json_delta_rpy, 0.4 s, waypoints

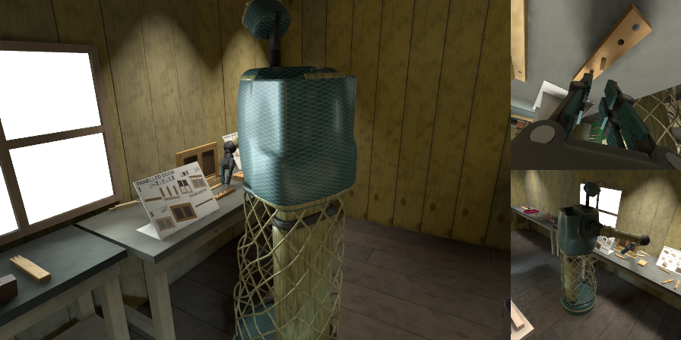R 660 -66 92, -38 43 -82, -75 -66 0, 22. Base. Camera -1017 829 738, 79 -53 -29, -57 -82 -4

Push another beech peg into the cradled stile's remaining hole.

{"arm": {"position": {"x": 2.2, "y": -1.7, "z": -34.2}, "rotation": {"roll": 0.0, "pitch": -0.1, "yaw": 0.0}}, "base": {"forward": 0.1, "left": 0.0, "turn_left": 0.0}}
